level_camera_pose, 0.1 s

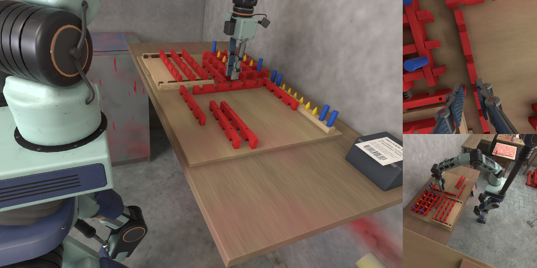R 143 333 835, 1 100 -1, 43 -1 -90, 24. Base. Camera 1273, 6 59 80, 100 -10 0
R536583459501600499543499410024 B500500500

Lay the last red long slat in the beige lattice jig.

R537584458500600499541499409024
